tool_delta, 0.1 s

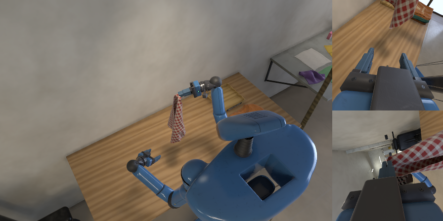R 47 1248 1168, -95 21 -22, 20 98 5, 2. L -129 1597 961, 51 54 67, 80 0 -60, 70. Base. Camera 2741, -2 77 64, 100 3 0

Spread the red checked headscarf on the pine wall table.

R496500502500491498502 L501496500498500501500 B500500500
